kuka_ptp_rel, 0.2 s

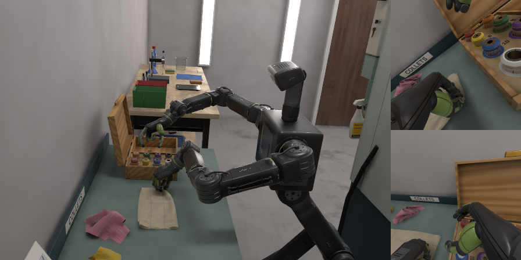R joints 102 60 -104 101 -91 31 -116, 567 -177 169, 6 67 -74, 100 -8 1, 56, tips 15 11 124, 23 83 125, 7 82 125, -10 40 66, -21 39 59. L joints 73 9 -86 93 -144 86 -93, 509 -59 15, 2 -5 -100, -100 -4 -2, 2, tips 15 -34 124, 24 -50 125, 6 -52 124, -10 -40 65, -22 -39 59. Torso joints 396. Base. Camera 484 1286 792, -7 -93 -35, -100 5 7

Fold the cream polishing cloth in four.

R: PTP_REL {A1 0.02, A2 0.04, A3 -0.01, A4 0.07, A5 -0.06, A6 0.01, A7 0.06}
R: GRIP(56.3)
L: PTP_REL {A1 0.18, A2 0.01, A3 0.12, A4 0.17, A5 0.17, A6 0.22, A7 -0.01}
L: GRIP(0.0)
L: SET_thumb({thumb_x 2.7, thumb_y -14.2, thumb_z -9.8})
L: SET_index({index_x -1.6, index_y 8.2, index_z -4.4})
L: SET_middle({middle_x -1.1, middle_y 7.7, middle_z -5.6})
L: SET_ring({ring_x 0.0, ring_y 0.0, ring_z -1.0})
L: SET_little({little_x 1.0, little_y 1.0, little_z -1.0})
